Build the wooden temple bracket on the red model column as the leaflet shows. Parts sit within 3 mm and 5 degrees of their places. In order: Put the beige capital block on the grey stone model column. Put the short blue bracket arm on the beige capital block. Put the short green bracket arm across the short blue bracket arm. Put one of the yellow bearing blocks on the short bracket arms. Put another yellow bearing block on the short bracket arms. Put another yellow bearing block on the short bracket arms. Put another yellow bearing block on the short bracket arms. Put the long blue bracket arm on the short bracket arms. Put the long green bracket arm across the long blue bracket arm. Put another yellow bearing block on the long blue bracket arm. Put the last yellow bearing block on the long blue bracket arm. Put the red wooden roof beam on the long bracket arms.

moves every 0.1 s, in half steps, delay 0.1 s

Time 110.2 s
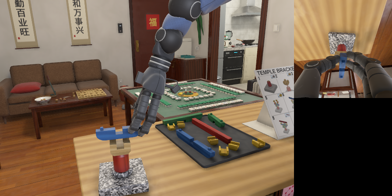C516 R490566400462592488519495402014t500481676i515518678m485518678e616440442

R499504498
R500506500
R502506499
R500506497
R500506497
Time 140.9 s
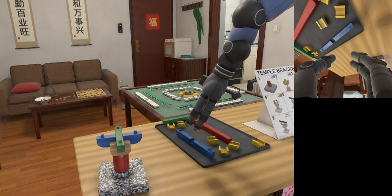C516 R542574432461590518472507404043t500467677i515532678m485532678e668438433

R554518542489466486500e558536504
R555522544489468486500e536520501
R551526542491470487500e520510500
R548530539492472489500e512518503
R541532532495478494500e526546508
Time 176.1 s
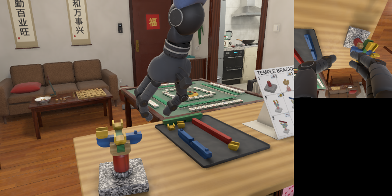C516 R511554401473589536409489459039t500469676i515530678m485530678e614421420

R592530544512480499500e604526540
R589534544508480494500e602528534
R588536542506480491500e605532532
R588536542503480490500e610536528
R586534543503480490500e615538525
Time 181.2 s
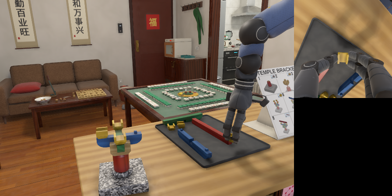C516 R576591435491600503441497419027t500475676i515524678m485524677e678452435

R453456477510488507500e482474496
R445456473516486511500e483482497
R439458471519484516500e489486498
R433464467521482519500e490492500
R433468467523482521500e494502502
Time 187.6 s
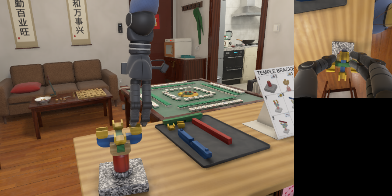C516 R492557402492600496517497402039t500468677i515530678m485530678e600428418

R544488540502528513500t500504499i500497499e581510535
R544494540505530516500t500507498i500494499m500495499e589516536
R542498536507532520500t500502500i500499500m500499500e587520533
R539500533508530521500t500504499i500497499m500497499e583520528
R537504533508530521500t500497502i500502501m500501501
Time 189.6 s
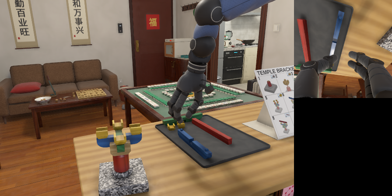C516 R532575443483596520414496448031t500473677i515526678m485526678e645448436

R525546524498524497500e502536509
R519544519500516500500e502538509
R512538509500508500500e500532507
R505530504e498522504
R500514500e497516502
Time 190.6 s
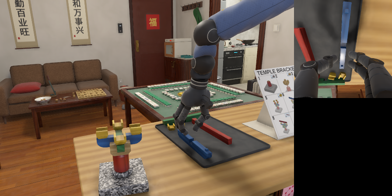C516 R539590450489597520406496466031t500473677i515526678m485526678e645458439

R498530501
R498532501502502499500t500504500i500496500m500496500
R498528501t500505500i500495500m500495500
R499522498t500505500i500495500m500495500
R499510498t500502499i500498499m500498499
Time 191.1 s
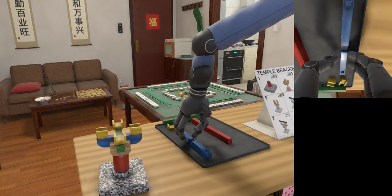C516 R539599451490597520406497467024t500476677i515522678m485523678e643464439

Rt500507497i500494498m500494498
Rt500513496i500490497m500490497
R498498497t500510497i500492498m500492498
Rt500514495i500488496m500488496
R499496498t500516493i500487495m500487495
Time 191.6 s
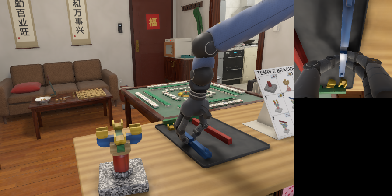C516 R539600451489597520406497467015t500481675i515519677m485519677e643465440

R499488498i500486495e502492499
R499478498t500516493m500487495e506484498
R499466496
R499462496
R499466498
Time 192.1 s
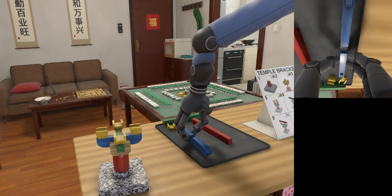C516 R539594451489597520406496467014t500481675i515518677m485518677e644461439

R499476498500500500500
R499488498
hold
hold
R499496496
R499494496
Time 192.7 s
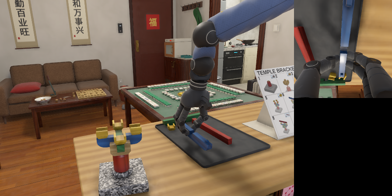C516 R539591451489597520406496467014t500481675i515518677m485518677e645459439

R498482497
R494468495500498500500
R485454486500492500500e498470494
R477446479501486502500
R470444473507482502500
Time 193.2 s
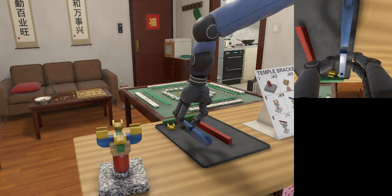C516 R537584449488597520407496463014t500481675i515518677m485518677e644453437

R466448468511476504500
R458450464513472508500
R456452460516472508500e495474494
R456456460517472510500e494472492
R455458459517470510500
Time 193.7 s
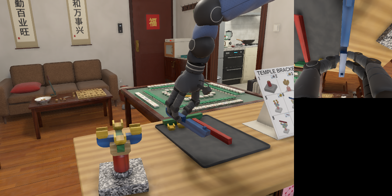C516 R526570441476593527419497441014t500481675i515518677m485518677e642444435

R454462457519470509500
R452460458519470509500
R451462457516468508500
R451462457514466505500e492490496
R448462456508466501500e484482492
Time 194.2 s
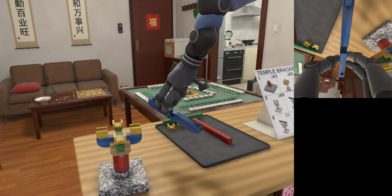C516 R514561431462587533437502422014t500481675i515518677m485518677e640440434

R444462454505464496500e478482491
R445464456500464493500e473484490
R448468459496466488500
R448470459492468486500
R449474461491468484500
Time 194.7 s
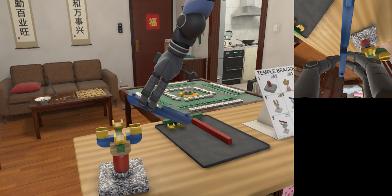C516 R498552419458588520469506405014t500481675i515518677m485518677e629433429

R450478462490468483500
R449480461490470483500e433484477
R449486461491470482500
R446492460493470483500
R444496457492470486500
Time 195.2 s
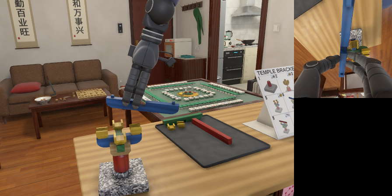C516 R486547409469595502496501400014t500481675i515518677m485518677e614429424

R441502454493472488500
R445510456496478491500
R453518463499486496500e435510473
R469522475502492499500
R485520486
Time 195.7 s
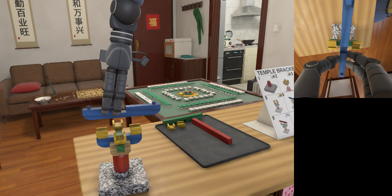C516 R471551397480597491519495402014t500481675i515518677m485518677e592431415

R495512494
hold
hold
hold
hold
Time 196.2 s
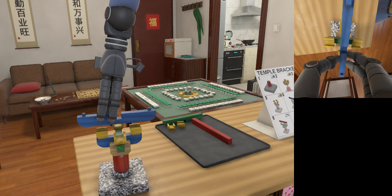C516 R470553396479597491520496402014t500481675i515518677m485518677e591432415

R500502497
R500506497499502498500
R500510497500502497500
R500510497
R500506497
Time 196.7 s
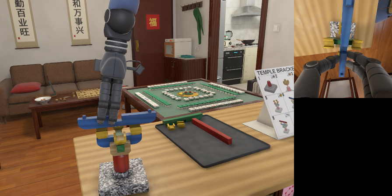C516 R470555396480598492519495402014t500481675i515518677m485518677e590433415

R499504498
R499504498
R500506497
R500506497
R499506498
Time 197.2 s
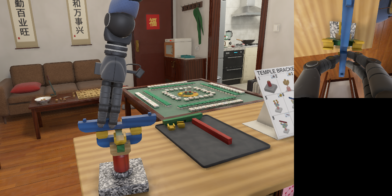C516 R470558396480598492519495402014t500481675i515518677m485518677e589435416

R499508498
R500508497
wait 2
Rt500512496i500490497m500490497
Rt500504499i500496499m500497499
R499500498t500499500i500501500m500501500
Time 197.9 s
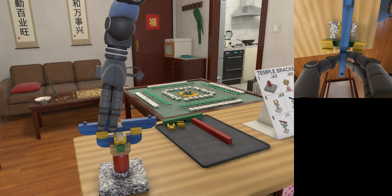C516 R470559396480598492519495402015t500481675i515518677m485518677e589436416

Rt500498500i500502500m500502500
hold
hold
R500496497t500499500i500502500m500502500
R500482497i500501500
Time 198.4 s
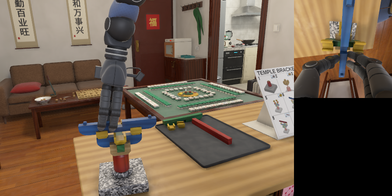C516 R470560396480598492519495402019t500479676i515521678m485520677e589436416

R500466497m500501500
R504454502t500499500i500501500m500501500
R510450510t500498500i500502500m500502500
R523458528501498502500t500497500e532474506
R536468548502498506500t500497501e552480516
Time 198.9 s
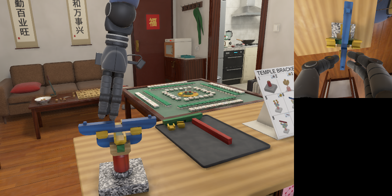C516 R471550398480598492519496402023t500477676i515523678m485523677e592431415

R549480566508500514500m500501501
R560494575511502522500
R564502577515502527500i500501500
R563508575517502530500e627524548
R560512575518502531500e625530542
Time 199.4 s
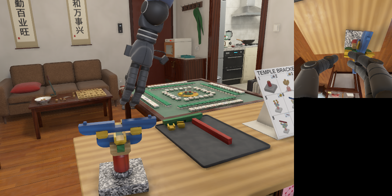C516 R485548418463593501518509402027t500474677i515524678m485524678e616429425

R559516576519502529500
R558524579514502519500
R558526579510500510500
R558526579508498504500e569528513
R555528578506498501500e559522509
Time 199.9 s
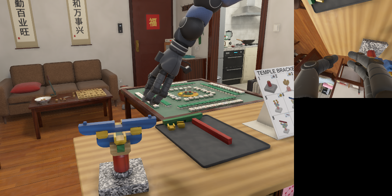C516 R503554442447584513515525404028t500474677i515524678m485524678e649439434

R555528578507498500500e553524508
R558528579507496500500e553528508
R559528580e552528506
R559528580504498499500
R558528579506498498500
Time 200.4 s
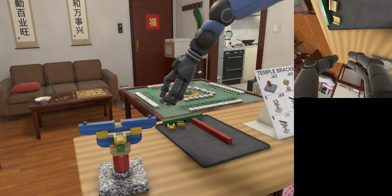C516 R518562463447583515517529406028t500474677i515524678m485524678e661443435

R555528578506496498500
R554528580500494490500e510514503
R554526580494494482500e480500503
R549524576488494474500e452494503
R544522570485492469500e433510507
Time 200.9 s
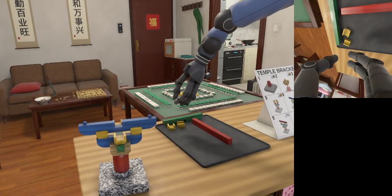C516 R535571487456589510527523406027t500474677i515524678m485524678e663447436

R541522566482490469500e417522509
R540526565483492470500e406536510
R540532565484492472500e397548509
R541538562487492475500e393560507
R535540551493494483500e418564506
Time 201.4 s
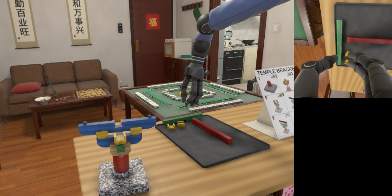C516 R547579504478597493537501407027t500474677i515524678m485524678e646453438

R527542537496498491500
R518536521499500496500
R506528508
R502514499
hold
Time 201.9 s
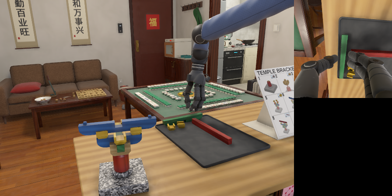C516 R552589512483598489539496408027t500474677i515524678m485524678e635464439

R499498498
hold
hold
R496504495
R494510495
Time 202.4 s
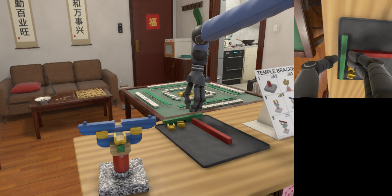C516 R552590512484598489539496408027t500474677i515524678m485524678e634465439

R494516495
R494518495
R494520495
R495518494
R496518495
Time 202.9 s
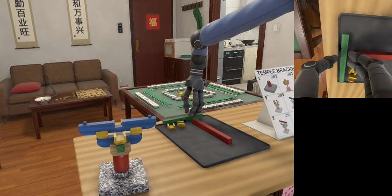C516 R550595511484598489539496408027t500474677i515524678m485524678e633468439

R498518497
R500516497
R500510497
R500504497
hold
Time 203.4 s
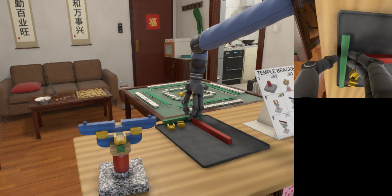C516 R550600511484598489539496408027t500474677i515524678m485524678e632472439

Rt500504500i500497501m500495500
R498498497t500511500i500490501m500494500
hold
Rt500505500i500494500m500494500
Rt500503498i500496498m500495498
Rt500510495i500491495m500490496
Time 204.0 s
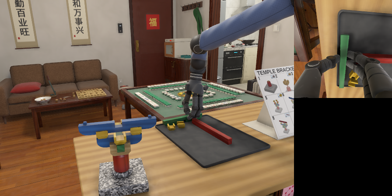C516 R550600511484598489539496408017t500481678i515519680m485520679e632472439

Rt500517492i500486494m500486494
R500488497t500519491i500486494m500486494
R500476497
R500466497t500519492i500485495m500485495
R499460496i500485494m500485494
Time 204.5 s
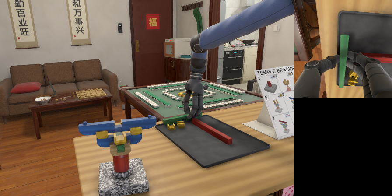C516 R550597511484598489539496408014t500482676i515518678m485518678e633469439

R498464497
R498474497
hold
R499494498
hold
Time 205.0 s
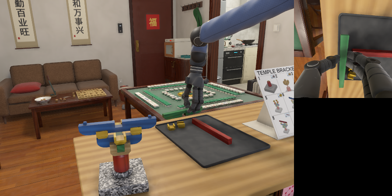C516 R550591511484598489539496408014t500482676i515518678m485518678e633466439

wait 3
R499494496
hold
hold
R498496497
hold
